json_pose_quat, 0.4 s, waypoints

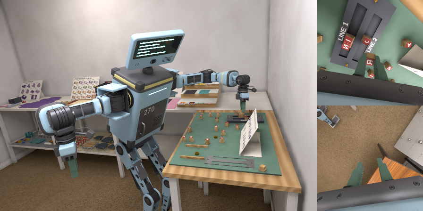R 292 -664 213, 0 1 -100, 86 -51 0, 36. L 494 470 102, 4 -12 -99, 60 -79 12, 19. Base. Camera 1008 -971 633, -64 72 -29, 76 63 -11
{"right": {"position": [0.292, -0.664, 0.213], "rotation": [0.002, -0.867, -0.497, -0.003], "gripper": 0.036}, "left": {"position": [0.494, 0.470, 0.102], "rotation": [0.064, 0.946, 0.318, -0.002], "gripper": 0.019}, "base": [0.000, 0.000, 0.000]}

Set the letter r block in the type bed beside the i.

{"right": {"position": [0.293, -0.664, 0.213]}, "left": {"position": [0.497, 0.539, 0.091], "rotation": [0.071, 0.978, 0.195, 0.009], "gripper": 0.000}}
